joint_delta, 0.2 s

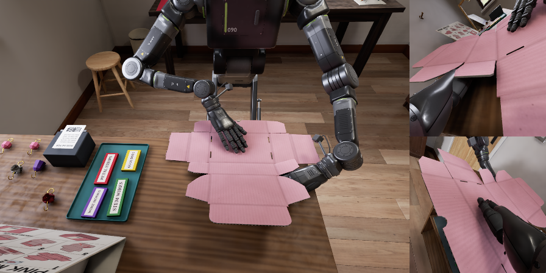R joints 39 42 -73 121 13 -54 46, 381 -47 751, 13 10 -99, 78 60 17, 31, tips 55 104 74, 27 144 96, 5 156 99, -18 146 96, -39 121 88. L joints 51 25 -45 47 105 -58 -81, 600 149 735, 12 -32 -94, -34 88 -34, 30, tips 55 -104 74, 26 -144 97, 4 -154 102, -17 -145 97, -39 -121 87. Torso joints 267. Base. Camera 1008 -70 1454, -67 -8 -74, -7 100 -4

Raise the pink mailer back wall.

R487491487463488523502487t500500500i500500499m499498503r500498502l500502497 L508510498521503478506499t501500500i500500500m500501501r500500500l500498497 B500500500
